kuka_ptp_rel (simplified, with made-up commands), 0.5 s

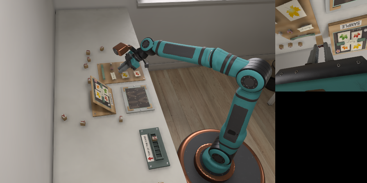R joints 35 3 106 47 48 -75, 718 -315 939, 70 17 -70, -25 97 -1, 17. Base. Camera 656 699 1907, -4 -66 -75, -100 -4 8

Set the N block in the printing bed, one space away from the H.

PTP_REL {A1 -6.75, A2 -9.77, A3 9.77, A4 -2.26, A5 -4.79, A6 6.31}
GRIP(0.0)
